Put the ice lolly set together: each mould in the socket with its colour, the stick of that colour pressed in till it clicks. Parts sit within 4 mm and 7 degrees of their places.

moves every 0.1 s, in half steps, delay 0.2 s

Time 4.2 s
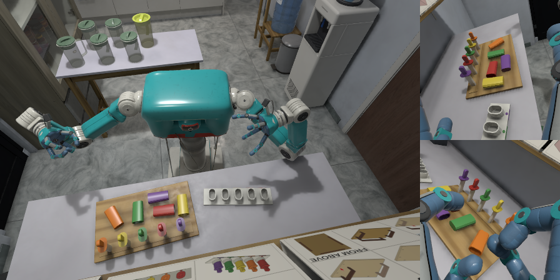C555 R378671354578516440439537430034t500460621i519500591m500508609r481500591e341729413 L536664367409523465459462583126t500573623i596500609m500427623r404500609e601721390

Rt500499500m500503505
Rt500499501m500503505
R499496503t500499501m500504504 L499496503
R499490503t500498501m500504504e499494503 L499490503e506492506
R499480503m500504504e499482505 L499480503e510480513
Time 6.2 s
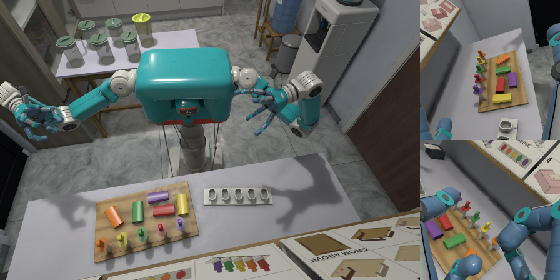C555 R378639354578515440439536429052t500454623i519500591m500520623r481500591e340695417 L536632368409523466459463583126t500573623i596500609m500427623r404500609e606686400

R498456501e500458504 L500458500e502456508
R499458503e500458507 L501458502e503456510
R501458502e500458507 L501458502e503456510
R500454500e499456505 L500454500e504454507
R500456500e499456503 L500456500e504454507
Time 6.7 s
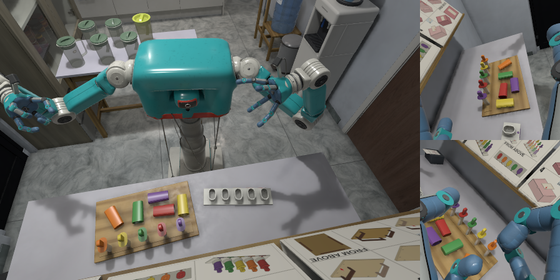C555 R378628354578516440439536429052t500454623i519500591m500520623r481500591e340683419 L536621368409523466459463583126t500573623i596500609m500427623r404500609e607674402

R500460500502500499500e500460504 L500460500e504458507
R501460502e500460507 L501462502e505460509
R499464503e501464509 L501464502502500499500e504462511
R498474501e502472511 L499472503e504468511
R500484500e500484507 L498484501e506482510
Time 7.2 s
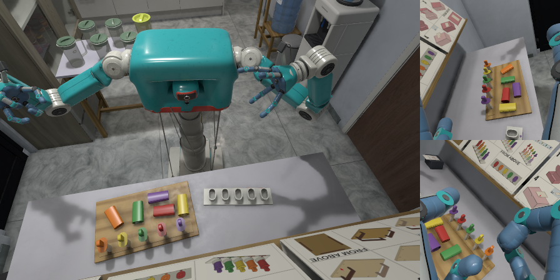C555 R378618354579516440439537430052t500454623i519500591m500520623r481500591e339672420 L536610367409523466459463583126t500573623i596500609m500427623r404500609e608663404

Re499494503
hold
hold
hold
B499500503
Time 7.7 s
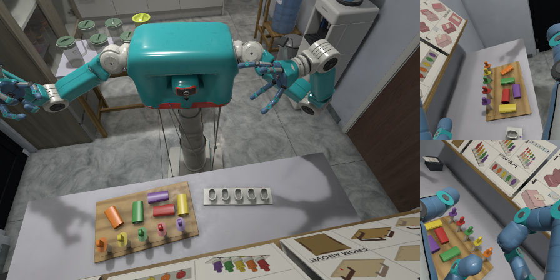C555 R378615354579516440439537430052t500454623i519500591m500520623r481500591e339670421 L535608367409523466459462583126t500573623i596500609m500427623r404500609e609660406

B496500515
B492500533
R500496504 L502496508 B489500549
R502496503 B487501557
L502498499500498500500 B488503558
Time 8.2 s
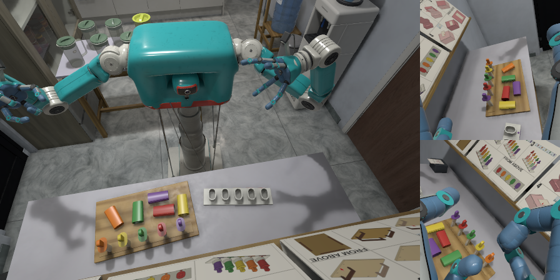C555 R385615350583516446445537425052t500454623i519500591m500520623r481500591e341670414 L541608375412523459453462580126t500573623i596500609m500427623r404500609e611660419

R502498499 B490504552
B493505537
hold
R498498501
R497498502 L497498499
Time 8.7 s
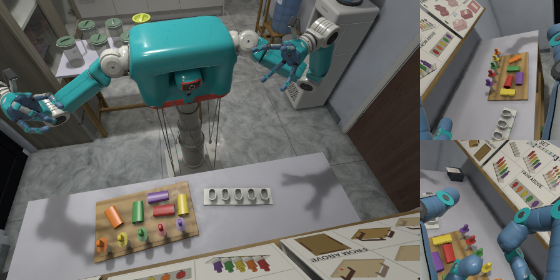C555 R399615342589516458455537419052t500454623i519500591m500520623r481500591e347670400 L550608388418523447442462572126t500573623i596500609m500427623r404500609e614660441

hold
hold
hold
hold
hold
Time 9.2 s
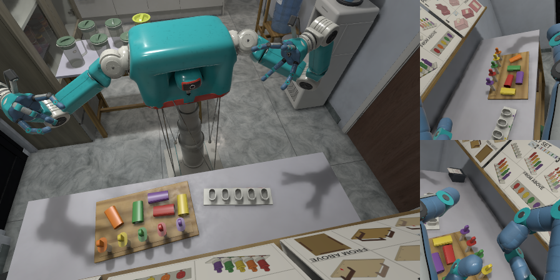C555 R400615342589516458455537418052t500454623i519500591m500520623r481500591e347670400 L550608388419523447442462572126t500573623i596500609m500427623r404500609e614660442

hold
R514520496499498510500 L499512498505498501500t500493500m500507500 B500500500
R531546486498494520500 L498530489512496505500t500488500m500512500
R547566482495490528500 L500550484517494506500t500488500m500511500
R555578479494490534500 L501562478521494509500t500491500m500511500
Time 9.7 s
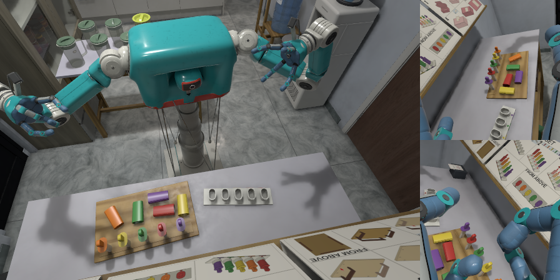C555 R403620341589522460455533417052t500454623i519500591m500520623r481500591e348670399 L550611388419524446441459570119t500566624i596500609m500434624r404500609e614662443

R559584477495488535500 L501570478524492509500t500494500m500511500
R559582477494486534500 L502570480524492509500t500495500m500511500
R559582477494484534500 L502570480524492509500t500495500m500511500
R559582477497484534500 L501570478524490509500t500494500m500511500
R558582476497484534500 L501570478526490508500t500493500m500511500
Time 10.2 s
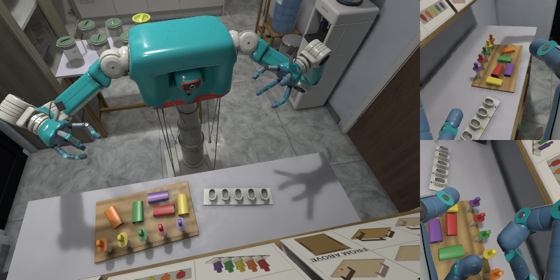C555 R420646334582549470459513410052t500454623i519500591m500520623r481500591e350671395 L551632381421529446442438553088t500553624i596500609m500452623r404500609e612672449

R558582476496482533500 L502568480526490508500t500492500m500512500
R558582476498482532500e539504459 L501568478524490509500t500492500m500505500
R559582477498480532500 L501570478523490508500t500492500m500505500
R559584477498480532500 L500570477523490508500t500491500m500504500
R559584477499478531500 L499568478524490509500t500499499m500505499
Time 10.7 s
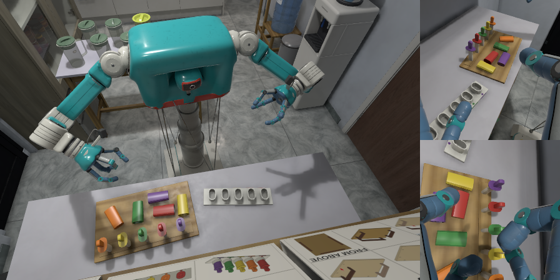C555 R435670327567572482474500404052t500454623i519500591m500520623r481500591e359670385 L551651375423535447443424532065t500542624i596500609m500463624r404500609e610679454

R556584477501478530500 L496568477524490509500t500494498i499500501m500512497r501500501e482530506
R556584477501478530500 L495568475523488508500t500498499i500500499m500502499r500500499
R554588478501476530500 L490568476523488508500t500493499i499500501m500506498r501500501
R552588479501476530500 L487564473521488509500t500499501i501500499m500495501r499500499
R547586482502478527500 L479556473521490509500t500499500m500501500
